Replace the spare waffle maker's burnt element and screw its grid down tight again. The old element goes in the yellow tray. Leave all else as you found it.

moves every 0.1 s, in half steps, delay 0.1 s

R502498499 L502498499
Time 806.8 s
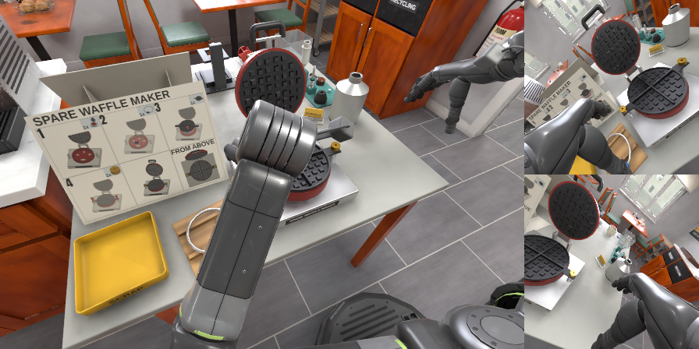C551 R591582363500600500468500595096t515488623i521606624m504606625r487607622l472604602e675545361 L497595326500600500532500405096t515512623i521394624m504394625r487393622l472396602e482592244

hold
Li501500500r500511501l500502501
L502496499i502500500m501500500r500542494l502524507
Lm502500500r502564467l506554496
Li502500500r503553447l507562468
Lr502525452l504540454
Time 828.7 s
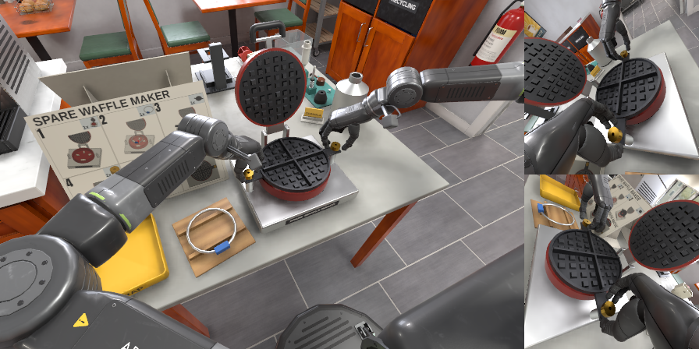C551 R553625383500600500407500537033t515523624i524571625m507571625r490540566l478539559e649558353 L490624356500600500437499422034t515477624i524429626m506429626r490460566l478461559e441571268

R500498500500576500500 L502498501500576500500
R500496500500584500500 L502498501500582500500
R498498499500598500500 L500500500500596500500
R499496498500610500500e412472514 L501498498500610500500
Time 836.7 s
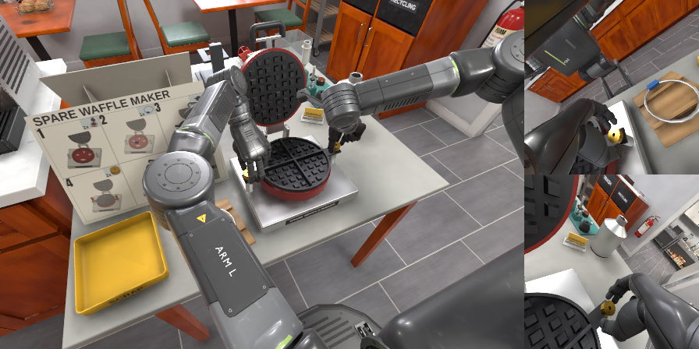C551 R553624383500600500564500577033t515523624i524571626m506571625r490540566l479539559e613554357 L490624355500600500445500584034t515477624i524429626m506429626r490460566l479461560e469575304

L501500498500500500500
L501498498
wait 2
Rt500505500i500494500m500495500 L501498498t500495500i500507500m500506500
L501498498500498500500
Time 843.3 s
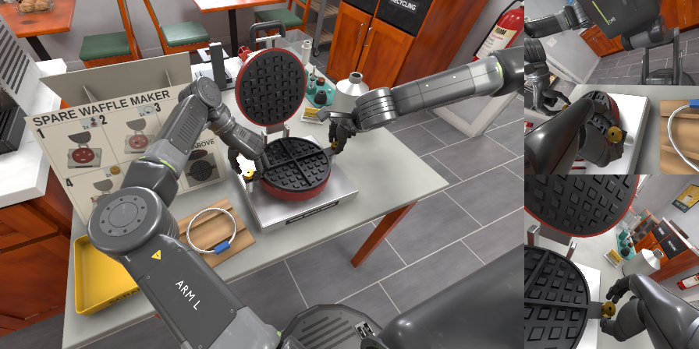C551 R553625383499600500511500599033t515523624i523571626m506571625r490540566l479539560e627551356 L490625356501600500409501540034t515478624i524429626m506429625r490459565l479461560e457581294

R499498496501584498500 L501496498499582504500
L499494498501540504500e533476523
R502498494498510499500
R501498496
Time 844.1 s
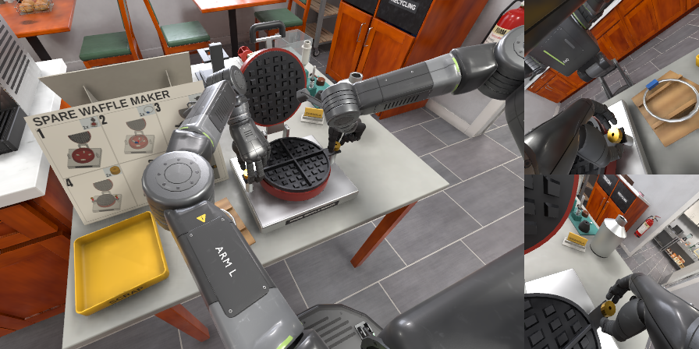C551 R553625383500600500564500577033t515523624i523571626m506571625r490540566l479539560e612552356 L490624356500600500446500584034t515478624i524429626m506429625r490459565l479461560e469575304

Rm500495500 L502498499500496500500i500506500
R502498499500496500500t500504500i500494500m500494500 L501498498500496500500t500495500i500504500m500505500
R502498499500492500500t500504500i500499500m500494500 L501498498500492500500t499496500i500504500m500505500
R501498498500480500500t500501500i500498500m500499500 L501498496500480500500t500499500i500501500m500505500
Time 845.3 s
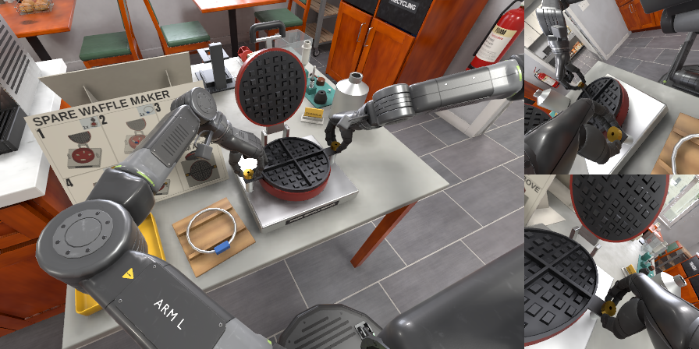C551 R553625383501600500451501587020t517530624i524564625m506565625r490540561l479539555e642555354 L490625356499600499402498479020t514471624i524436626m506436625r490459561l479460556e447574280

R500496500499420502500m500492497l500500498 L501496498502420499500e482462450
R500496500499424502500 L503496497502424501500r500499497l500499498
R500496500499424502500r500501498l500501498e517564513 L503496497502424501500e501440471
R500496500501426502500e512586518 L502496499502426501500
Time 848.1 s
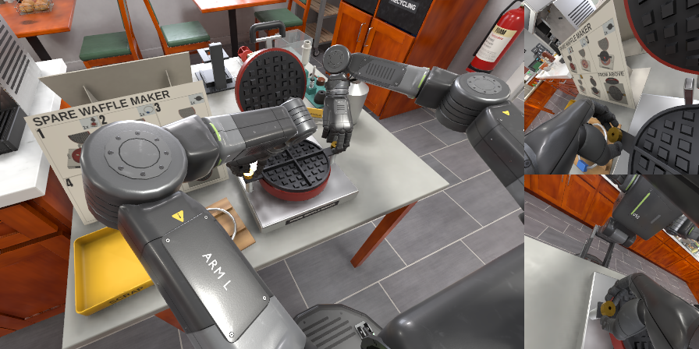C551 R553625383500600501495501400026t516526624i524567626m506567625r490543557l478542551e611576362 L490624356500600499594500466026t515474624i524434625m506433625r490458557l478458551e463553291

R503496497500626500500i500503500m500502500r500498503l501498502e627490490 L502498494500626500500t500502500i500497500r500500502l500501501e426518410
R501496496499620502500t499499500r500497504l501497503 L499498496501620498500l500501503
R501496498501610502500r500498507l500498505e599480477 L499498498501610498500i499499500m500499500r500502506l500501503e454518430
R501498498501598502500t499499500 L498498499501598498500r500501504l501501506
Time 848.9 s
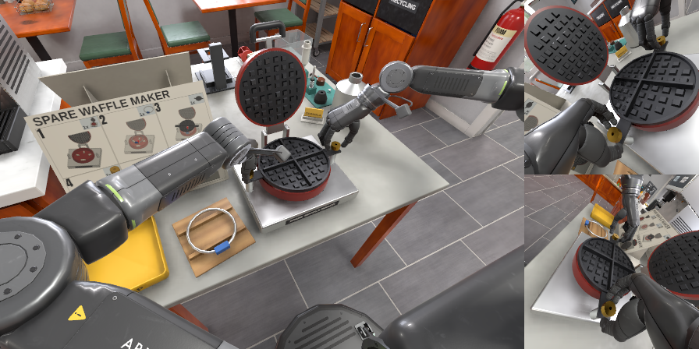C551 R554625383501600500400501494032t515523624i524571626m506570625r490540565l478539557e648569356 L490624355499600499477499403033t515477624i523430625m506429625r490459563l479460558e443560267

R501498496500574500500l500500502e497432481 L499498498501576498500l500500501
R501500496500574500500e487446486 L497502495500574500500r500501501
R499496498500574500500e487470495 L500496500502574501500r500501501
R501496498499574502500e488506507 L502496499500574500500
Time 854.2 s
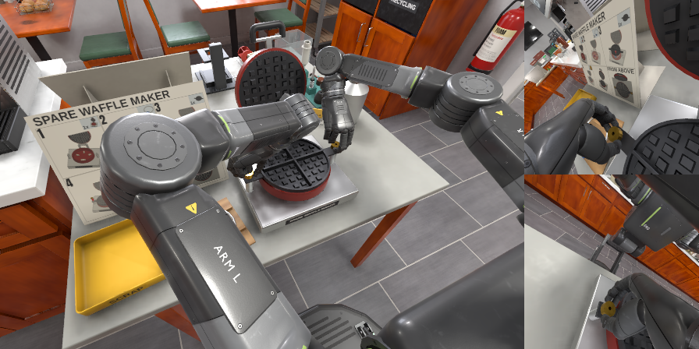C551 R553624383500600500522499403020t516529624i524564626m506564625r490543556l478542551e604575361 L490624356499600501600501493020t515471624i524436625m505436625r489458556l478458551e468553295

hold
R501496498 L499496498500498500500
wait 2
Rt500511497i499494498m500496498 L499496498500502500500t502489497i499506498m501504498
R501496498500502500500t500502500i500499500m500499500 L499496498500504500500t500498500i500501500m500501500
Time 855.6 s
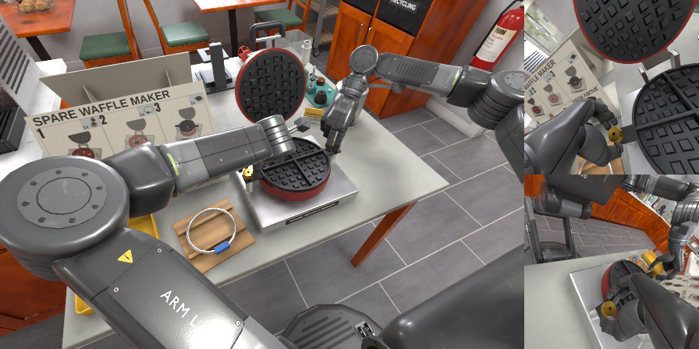C551 R553624383501600500435501424032t516523624i524571626m506570625r490541558l478541553e626574362 L490624356500600499554500416032t515477625i524430625m505430625r490457558l478460553e453553280

R501496498499602502500r500502505 L501498498502602499500t500499500r500502505l501501505
R501498496501588502500r500499505l500500503 L498498499502588499500l501501504
R501498498501580502500r500499504l500500502e549468478 L498498499501580498500r500500504
R501498498499576502500r500499503l500500502 L500498500501576498500l500500501
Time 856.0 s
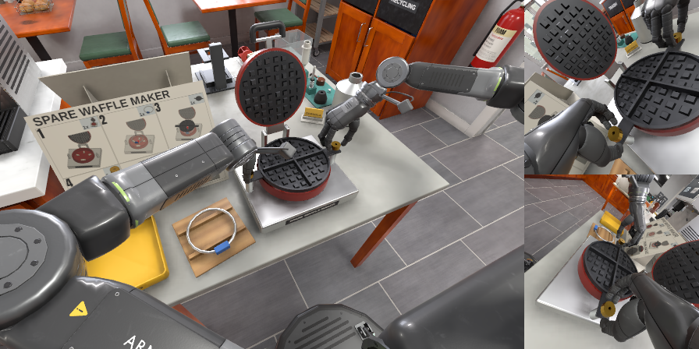C551 R553624383501600500402501482033t515523624i524571626m506571625r490541564l478540558e644570358 L490624355499600500489500401033t515477625i524430625m506430625r490460564l479461558e445557268

R501498498499572502500e516440477 L502496501501574498500r500500502l500500501e482560497
R501496496500572500500 L500496500502574501500e485578510
R501496496502572501500 L499498498502572501500t500501500e491582518
R501498496500572500500e485448486 L499500498500572500500
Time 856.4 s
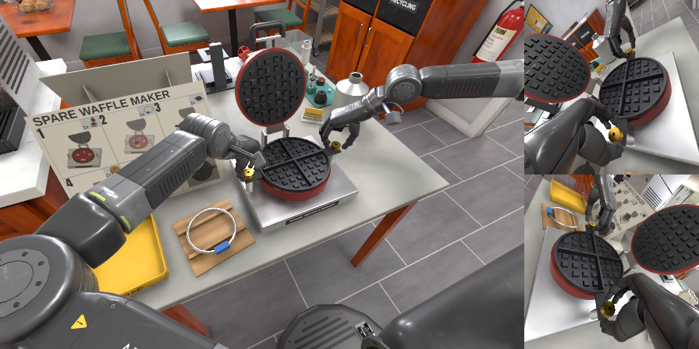C551 R553624383500600499405501531033t515523624i524571626m506571625r490540566l479539560e649559353 L490624356499600500443500418032t515477625i524430625m506430625r490460566l478461560e441568267

R499498496500572500500e486482498 L501498498500572500500
R501498498500572500500e487514511 L502498499500572500500
R500498500502576501500e482532520 L502498501500576500500
R500496500500594500500e454530527 L500498500500594500500
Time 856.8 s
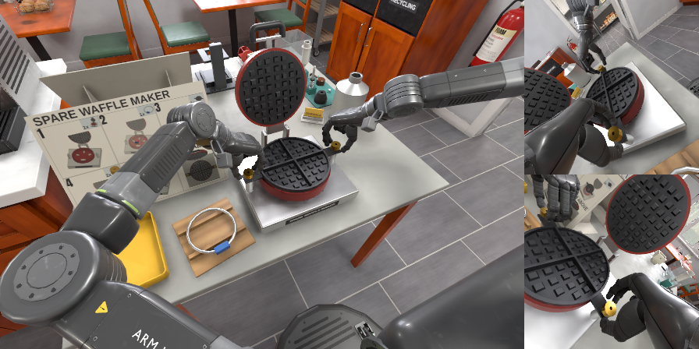C551 R553624382500600499431501572033t515523624i524571626m506571625r490540566l479539560e646553352 L489624355500600500411500455033t515478625i524430625m506430625r490460566l478461560e443577273

R498498499500614500500 L501500498499614502500
R498496499502626501500 L502498499500626500500
R501498498502628499500e377482513 L502500499499628502500
R501498498501620498500e381482504 L502498499499620502500e588492589
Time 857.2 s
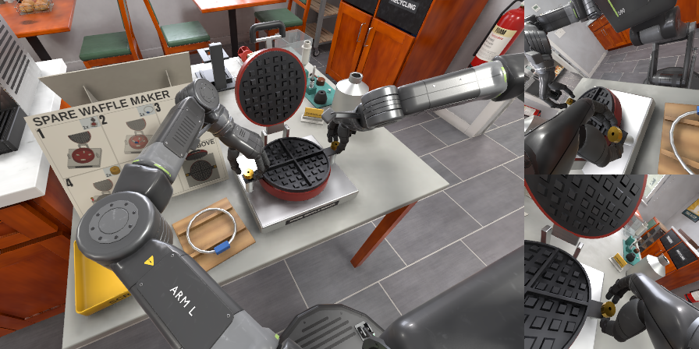C551 R553624383499600500500500600033t515523624i524571626m506571625r490540566l479539560e634556357 L490624356501600500405500530033t515478625i524430625m506430625r490460566l478461560e453580289

R501498496499612498500e391486498 L502496499499610502500e584472572
R501496496501584498500 L501494498499584502500e566462548
R502496494501546498500 L499496498499544504500
R501498496 L499498498501514504500
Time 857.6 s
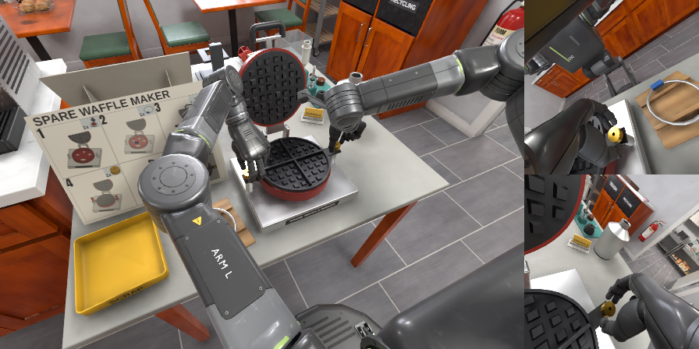C551 R553624383500600501562500579033t515523624i524571626m506571625r490540566l479539560e614553357 L490624356501600500443501582033t515478625i524430625m506430625r490460566l478461560e468576303

hold
hold
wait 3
R502500499 L502500499
hold
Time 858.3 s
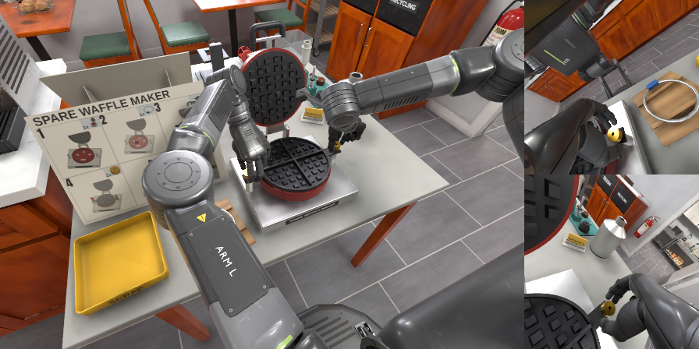C551 R553624383500600500564500577033t515523624i524571626m506571625r490540566l479539560e612553357 L490624356500600500445499584033t515478625i524430625m506430625r490460566l478461560e469575304

hold
hold
Rt500502500i500495499m500497500 Lt500496500i499502500m500502500
Rt500505500i500493499m500495500 Lt500494500i499504500m500504500
R501498498500498500500i500494500m500495500 L501498496500498500500m500504500
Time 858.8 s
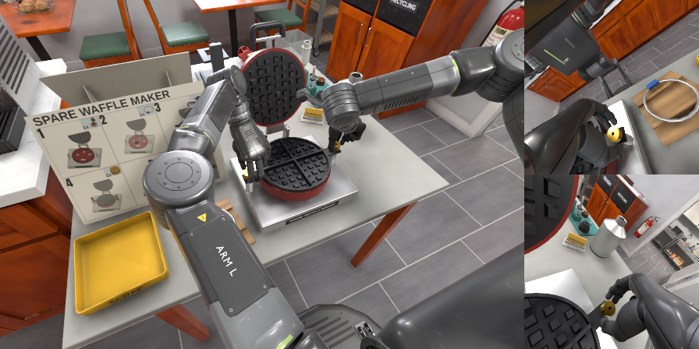C551 R553624383500600500564500577032t515523624i524570626m506570625r490540566l479539560e612554357 L490624356500600500445499584033t515477625i524430625m506430625r490460566l478461560e469575304

R501498498500496500500t500504500i500496500m500495500 L501498496500496500500t500495500i500504500m500504500
R501498498500492500500t500504500i499501500m500495500 L501496498500492500500t500500499i500504500m500504500
R501498498500480500500t500501500i499498500m500499500 L501496498500480500500i500504500m500504500
R501498498500442500500t500507499i499495499m500497499r500500499l500500499e546494500 L501498498500442500500t500496499i500501500m500501500e466500472
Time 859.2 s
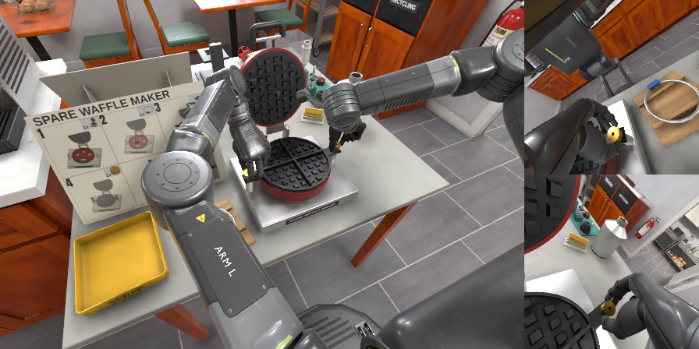C551 R553624383500600500562500579023t515527624i524566626m506565626r490540566l479539560e613554357 L490624356499600500443500582024t515473625i524434625m506434625r490460566l478461560e469575303

R501498498499402502500t501511497i499492498m500495497r500500497l501500497 L501500498500402500500t501489498i499503499m500503498r500500498l501500498
R501496498499376502500e613504495 L499498498500376500500t502482496i499506498m499506497r500500497e414496417
R501496498500372500500t500513496i499492498m500493497r500500497 L499496496502370499500t503482495i499508497m499508496l501500497
R501496498500378500500t500515496i499491498m500493498r500500497l501500498e609524487 L501496496502376499500r500500497l501500497
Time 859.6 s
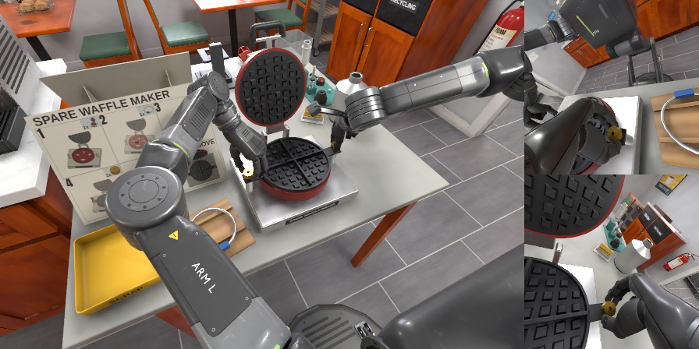C551 R553624383500600499510501600020t516529624i524564625m506564625r490540564l479539557e627553357 L490625356499600500408499539021t514471624i523435625m506435625r490460564l479461558e458575294

R501496498500386500500t501516495m499492497l501500498e591522485 L501496496502384499500m500508497r500500497
R502496499501398502500t501517495i499490497m499491497r500500497l500500498e569514483 L503496497501398498500l500500498
R502496499501410502500i499491497r500500497l500500498 L503496497502410499500r500500497l500500498
R501496498499418502500l500500498 L503496497502416499500e481464447
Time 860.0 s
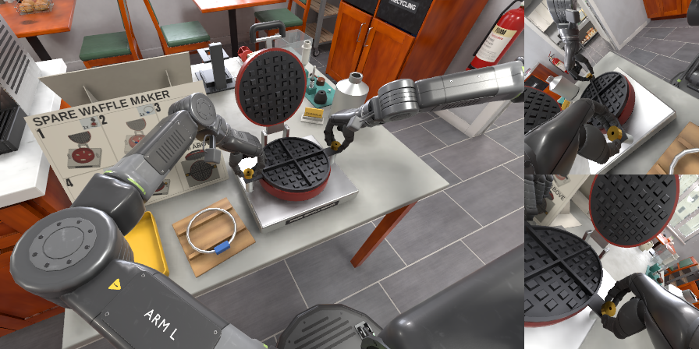C551 R553624383501600500436501577019t515529624i524564626m506564625r491540561l479539555e645557354 L489624356499600499407498462020t514470624i524435625m506435625r490460561l479461555e445572276

R501496498499422502500r500501497l500501498 L503496497502420499500r500499497l500499498e492446459
R501496498499424502500e512558511 L503496497502424499500
R501496498499426502500e504576518 L502496499502428501500e513432483
R500498500500428500500r499501499l500501499 L502496499500428500500i498508498r500499498l500499498
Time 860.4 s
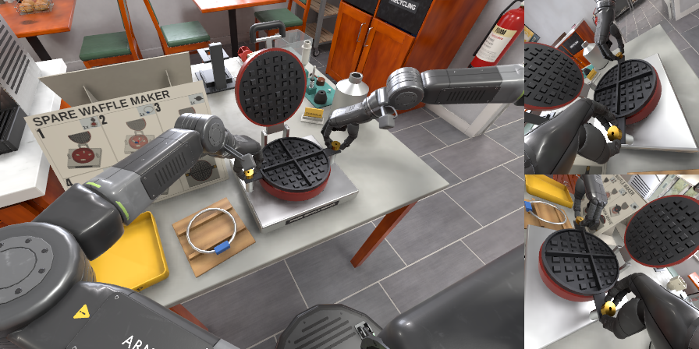C551 R553624383500600500406500533019t515529624i524563625m505564625r491541558l479540553e651563354 L490624355500600500441499419020t514470624i524435625m506435625r490459558l479460553e443562267

R501496498500428500500 L502496499500428500500e522446504
R501496498500426500500 L503496497502428501500e512480509
R501498498500426500500t500517495m500493497r500501499l500501499 L502496499502428501500t504484496r499499499l500499499e503514519
R501498498500424500500 L501496498500424500500e505518528
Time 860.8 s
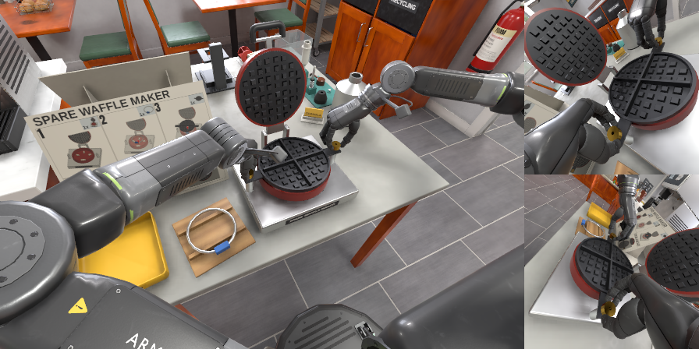C551 R553624383500600500401500485019t516529624i524563625m505563625r490542557l478541552e647574357 L490624355500600499486499401020t514470624i523435625m506435625r490458556l478459551e446553267

R501496498500412500500 L501496498500410500500
R501496498500396500500 L502496499499396502500
R501498498500382500500 L502496501499384502500e566472586
R501498498500376500500 L502496501499376502500
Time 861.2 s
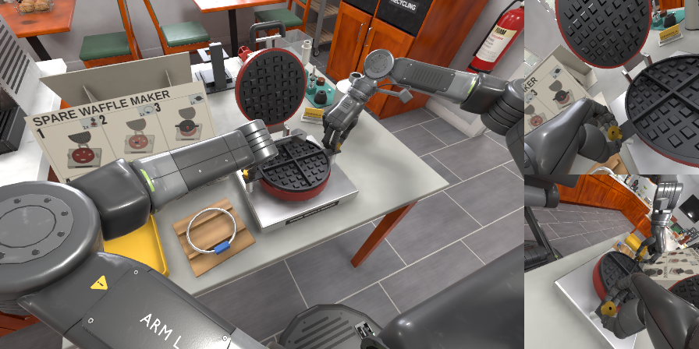C551 R553624383500600500427500432019t515529624i524563625m505564625r490542556l478542551e633578362 L490624355501600499544499410020t515470624i523434625m506435625r490458556l478458551e450554275

R499496498500386500500e378494501 L502496499501386502500
R499496498501402498500 L501496498499402504500
R499496498502414499500e416476490 L501496498499414502500e557500558
R499496498502436499500e439470488 L501496498499436502500
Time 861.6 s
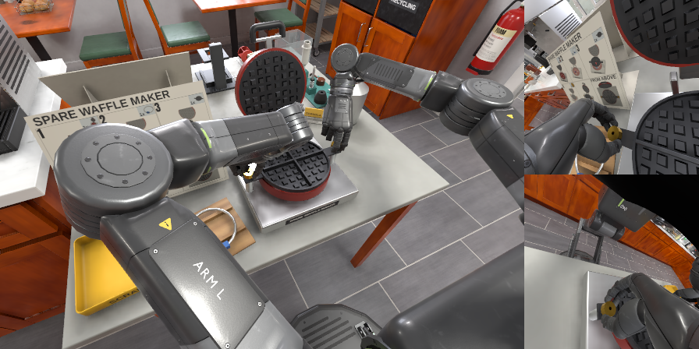C551 R553624383499600499494499400019t515529624i524563625m506563625r490542556l478542551e611579363 L490624356501600500594499465020t515470624i523435625m506435625r490458556l478458551e463551290

R499496498502468499500 L501496498499468502500
hold
hold
hold
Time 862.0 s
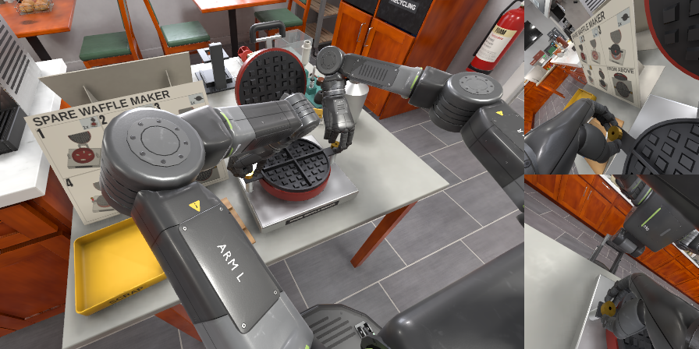C551 R553624383499600499523499403019t516529624i524563625m506563625r490542556l478542551e604575361 L490624356500600500600500493020t515470624i523435625m506435625r490458556l478458551e469551295

hold
L499496498
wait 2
Rt499512496i499494498m500495498 Lt501489497i499506498m500505498r500499500
R501496498502504499500t500503499i500498499m500498499 L499496498500502500500t500497499i500502499m500502499r500499500
R501496498502512499500t500499500i500501500m500501500 L499496498500510500500t500501500i500499500m500499500r500501500
R501496498502526499500t500499500i500501500m500501500 L499496498500526500500t500501500i500498500m500498500r500501500
R501498498502562499500t500498500i500502500m500502500e550502505 L499496498500564500500t500501500i500498500m500498500
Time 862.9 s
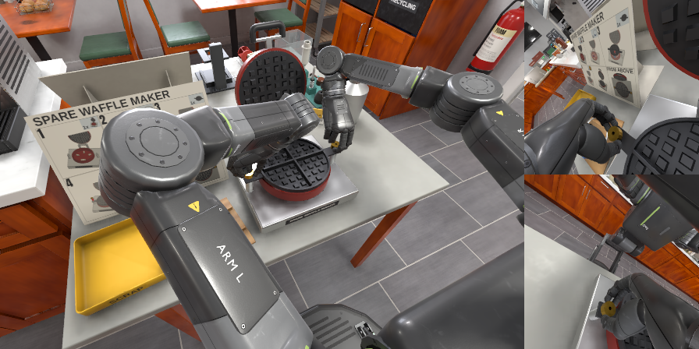C551 R553624383500600499520499402021t516528624i525564625m506564625r490542556l478542551e605575361 L490624356500600500600500491022t515472625i524434625m506435625r490457556l478458551e468551295

R501500498502600501500t500498500i500502500m500502500 L499498496500600500500t500501500i500497500m500497500
R502498499500622500500t500495500i499506500m500505500r500499502l500499501e619498504 L499498496500620500500t500505499i500496500m500496500r500500502l500501501e420506419
R503498497500626500500t500496500r500499504l500498504 L499498496501626498500i500497500l500501503
R502496499500624500500t500498500i499504500l501497504e624484485 L499498496501624498500r500501506l501502506e428524413
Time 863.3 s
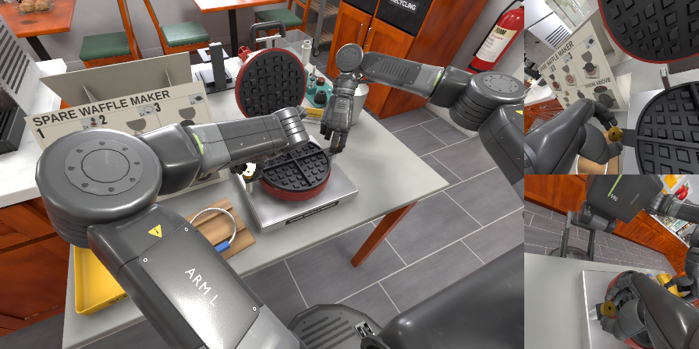C551 R553624383500600500463500407027t515525624i525567625m506567625r490542556l478542551e620575363 L490624356500600499578500438028t515474625i523431625m506431625r490458556l478458551e458551284

R502498499499620502500m501502500r500499507l501499505 L499498496501620498500t500501500r500501504l501501504e444524421
R502496499499606502500r500499505 L501496498502606499500
R502498499501590502500r500499505l500500503 L500496500502590499500r500500502l500500502e473520460
R501498498501580502500 L500498500502580499500
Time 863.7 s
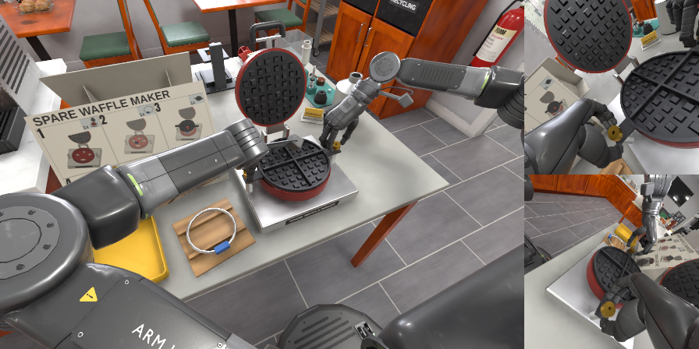C551 R553624383501600500408501461033t515523624i524571625m506571625r490540563l479540557e642571359 L490624355500600499510499400034t515478624i523429625m506429625r490459561l478460556e446555269

R501498498501576502500l500500502e535454478 L498498499502576499500r500500502
R501498496499574502500e516438477 L499498498501574498500r500500502l500500502e488540499
R499496496500572500500 L498496499501572498500r500500502
R501496496500572500500 L501498498500572500500r500500502
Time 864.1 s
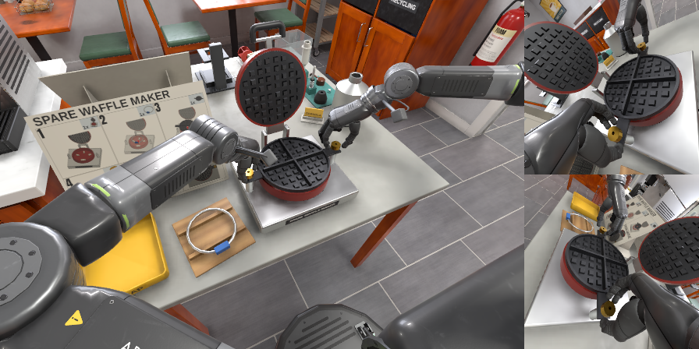C551 R553624383500600500401500514033t515523624i524571625m507571625r490540566l478539559e649562354 L490624355500600499458499409033t515477624i523429625m506429625r490459563l478460558e443561266

R501498498500572500500 L501500498502572501500r500500502l501500501
R501498498500574500500e482478497 L502498499502574501500e509534536
R501498498500574500500e487514511 L500498500500574500500l501501501
R500498500500584500500e477542525 L502498501500584500500
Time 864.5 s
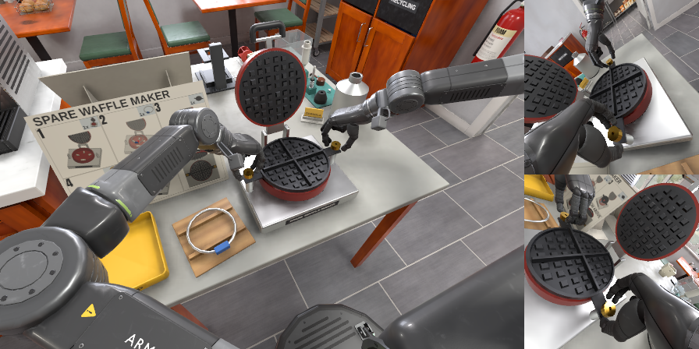C551 R553624383500600500419501559033t515523624i524571625m507571625r490540566l478540559e647552352 L489624355500600500420500440033t515477624i523429625m506429625r490459566l479460559e443570271

R500496500500600500500e449530528 L502498501500600500500
R498498499502614501500 L502498501500614500500
R499496498502624501500 L501498498500624500500e576514603
R499496498501626498500 L501498498500626500500
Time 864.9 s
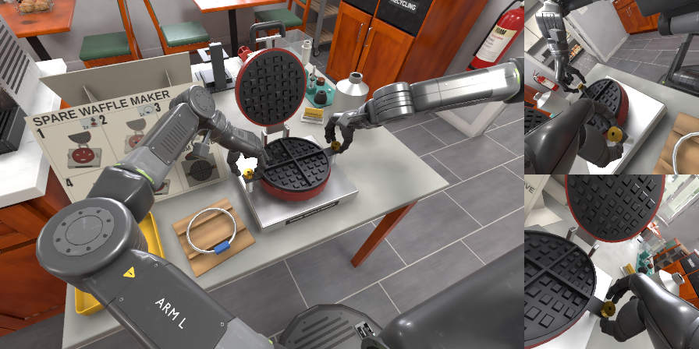C551 R553624383500600499472501596033t515523624i524571625m507571625r490540566l478540559e638557356 L490624356500600500400500501033t515477624i523429625m506429625r490459566l479461560e450575285

R501498498501628498500e377484505 L502498499499626502500
R501500496499606498500 L502498499499604502500
R501498496501560498500e441494497 L501498498499560502500
hold
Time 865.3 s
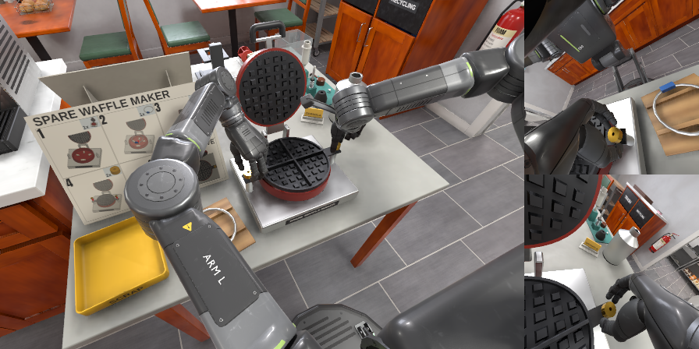C551 R553624383499600500551500586033t515523624i524571625m507571625r490540566l478540559e617554358 L490624356501600500433501574033t515477624i523429625m506429625r490459566l479461560e466576301

hold
hold
hold
L502496499499500502500
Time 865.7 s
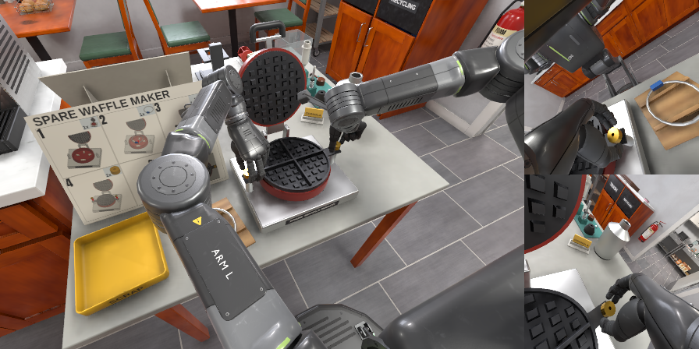C551 R553624383500600500558500581033t515523624i524571625m507571625r490540566l478540559e614554357 L489624356501600500440500580033t515477624i523429625m506429625r490459566l479461560e468576303

Rt500505500i500495500m500495500 L502496499t500496500i500504500m500504500
hold
Ri500495500m500495500 L501498498500498500500t500496500i500504500m500504500
R501496498500498500500t500504500i500495500m500495500 L501498498500496500500t500497500i500504500m500504500
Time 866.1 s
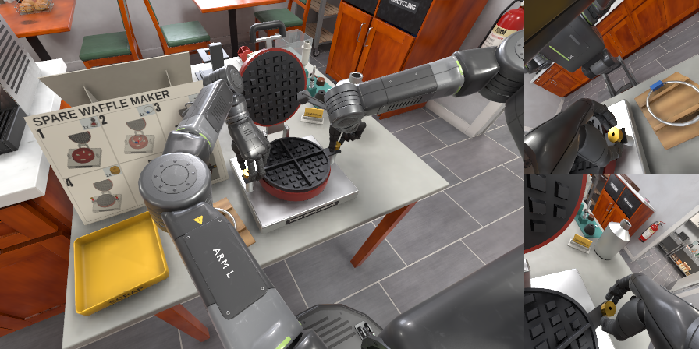C551 R553624383500600500558500581026t515526624i524568625m507568625r490540566l478540559e614554357 L490624356500600500440500580028t515475624i523432625m506432625r490459566l479461560e468575303

R501498498500494500500t499501500i500495500m500499500 L501498498500494500500t500497500i500504500m500504500
R501498498500490500500t499500500i500499500 L501498496500490500500t500496500i500504500m500501500
R501498498500468500500t500506498i499497499m500497498 L501498496502468501500t500498500i500501500
R501498498500426500500t501513497i499495498m499494498r500500497l501500498e565498498 L499500498502426501500t501491498i499503499m500504498r500500498l500500498e447498457
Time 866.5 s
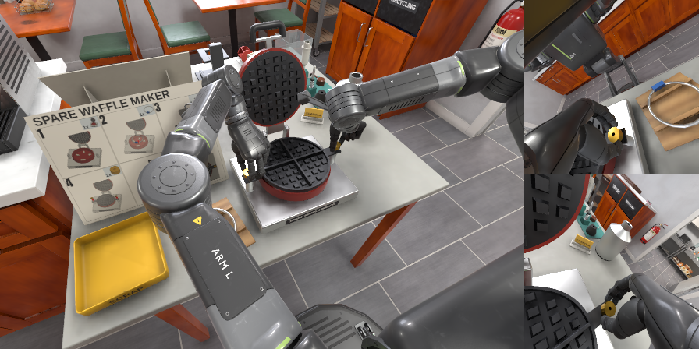C551 R553624383500600500555500583024t515527625i524565626m507566626r490540566l478540559e615554357 L490624356500600499437500577023t515473624i524435625m506435625r490459566l479461560e468576303

R502498499499390502500i499494498 L499500498502390501500t502484495i499506498m500507497r500500497l501500497
R503496497499376502500t500513496m500494498r500500497l501500497e618512492 L501496496500374500500t502484495i499507498m500508497e413492407
R502496499500376500500t500514496i499494498m500493498r500500497 L501496496501374498500t502485496i499508498m500510497r500500497l501499497
R502496499500384500500t499515495i499493498m500492497r500500497l500500498e595520484 L501496496502384499500r500500497
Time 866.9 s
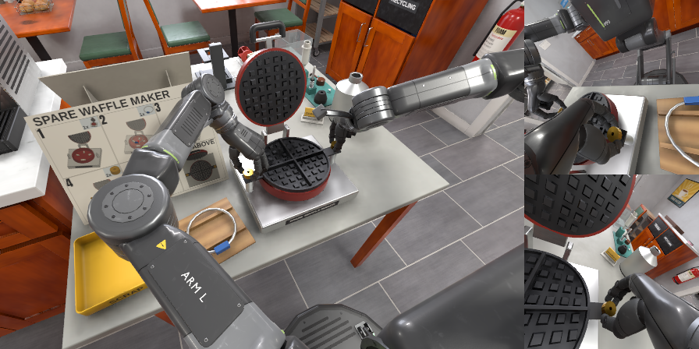C551 R553624383500600499496501600020t517529624i524564625m506565625r490540563l479540557e631555357 L490624356499600500403499525021t515470624i524436625m506435625r490460564l479461557e455575290

R502498499499392502500r500500497l500500498e579522484 L501496498502394499500l500500498
R502496499501404502500r500500497l500500498 L501496498502404499500r500500497l500500498e465470429
R502496501501414502500l500501498 L501496498502412499500
R502496501499418502500 L501496498502418501500r500499497l500499498e489454456
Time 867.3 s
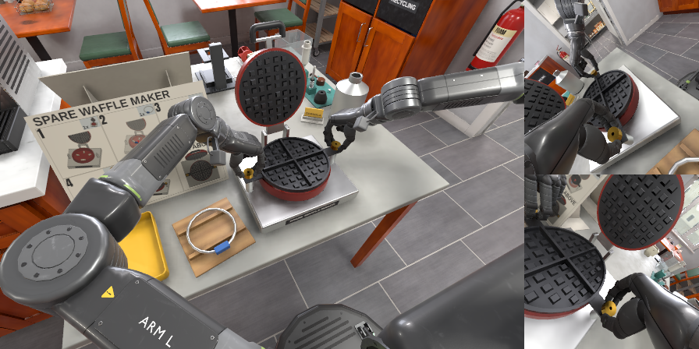C551 R553624382501600500429501571020t517530624i524564625m506565625r490540560l479540554e647559354 L490624355499600500411499454020t515471624i524436625m506435625r490460561l479461555e444571274

R500498500498422501500r500501498l500501498e514548508 L501496498502422501500e500440467
R500496500499424502500e507570514 L501496498502424501500r500499498l500499498
R500498500499426502500e497584518 L501496498502426499500
R502498501499426502500t499515496i499493498r499501499l500501499 L501496498500428500500t502485495r500499498l500499498e516454500
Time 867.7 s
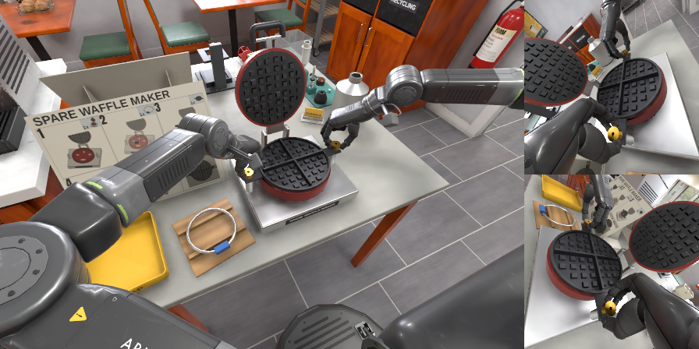C551 R553624383501600500403501524020t516529624i524564625m506565625r491540557l478541552e651568355 L490624355499600500448500414020t515470624i524436625m506435625r490459558l479460553e443560267

R500500500500426500500e466548520 L501498498500426500500e507488512
R499496498500424500500 L502498499500422500500e503516521
R501498498500420500500r500502499 L501498498500420500500
R500498500500408500500 L501496498500408500500
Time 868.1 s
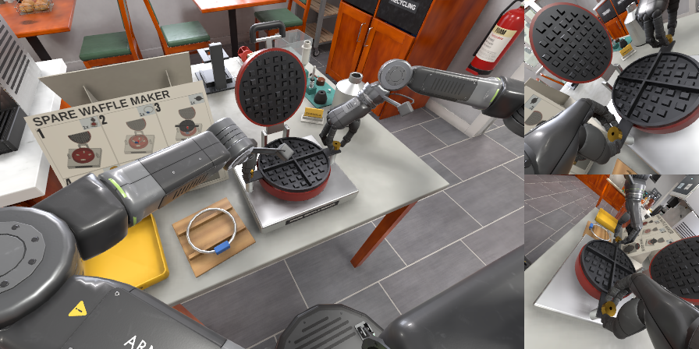C551 R554624383500600500403500475020t516529624i524564625m506565625r490541557l478542551e645578358 L490624355499600500496500400020t516470624i524436625m506435625r490458556l478459551e445556268

R500500500500396500500 L502496499500394500500
R499498498500384500500e379502520 L502498501502382501500
R499498498501378498500 L500498500502378501500
R499496498501386498500 L501498498499386502500e575486584
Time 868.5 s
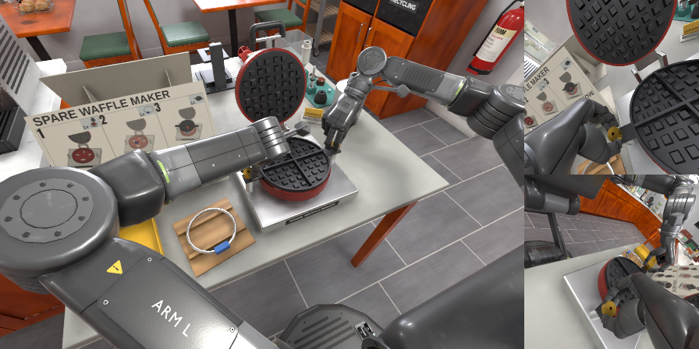C551 R554624383499600499442499419020t515529624i524564625m506565625r490543556l478542551e628581362 L490624356500600500561500421020t516470624i524436625m506435625r490458556l478459551e453554279

R499496498501400498500e394482495 L501498498499400502500
R499496498501412498500e410462489 L501496498500412500500
R499494498503436497500e435456487 L501494498498436499500
R499490498503466497500 L501492498498468499500
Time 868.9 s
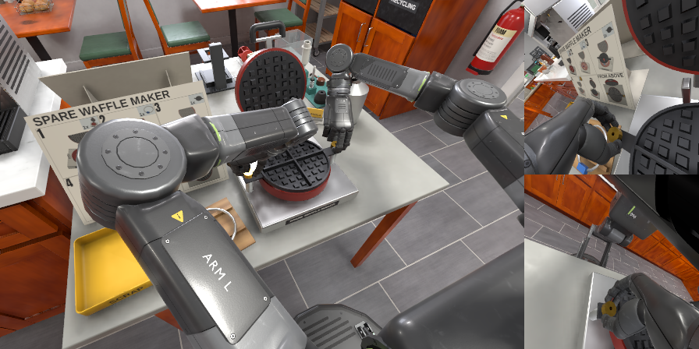C551 R554624383499600498508499400020t515529624i524564625m506565625r490543556l478542551e608578362 L490624356499600501598501479020t516471624i524436625m506436625r490458556l478459551e465552293

R499490496 L501492496
hold
L501496498500500500500
L501498498
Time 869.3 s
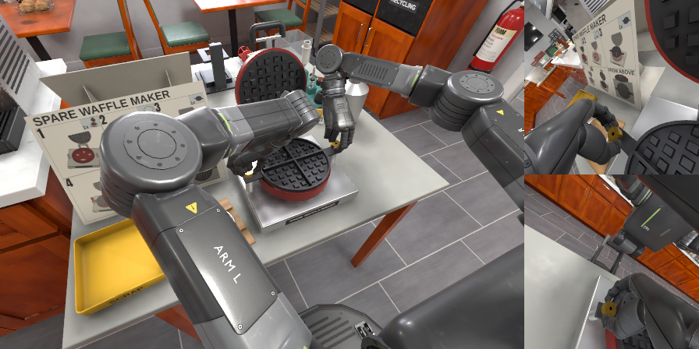C551 R553623383500600499523499403020t515529624i524564625m506565625r490543556l478542551e604574361 L490623356499600500600501493020t516471624i524436625m506436625r490458556l478459551e468552295

hold
hold
hold
R501496498
L501500498
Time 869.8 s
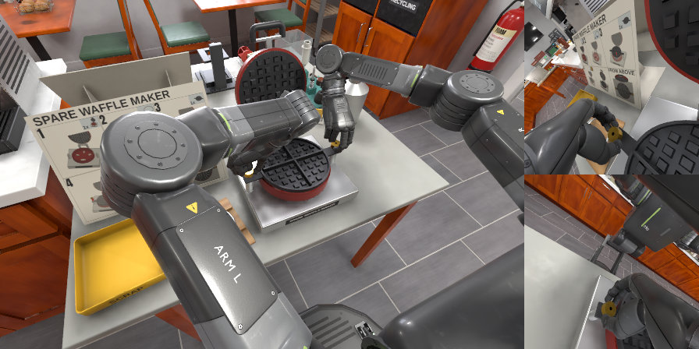C551 R553623383500600500523499403020t515529624i524564625m506565625r490543556l478542551e604574361 L490623356499600500600501493020t516471624i524436625m506436625r490458556l478459551e468552295

hold
hold
hold
R502480494e497482497 L501482496
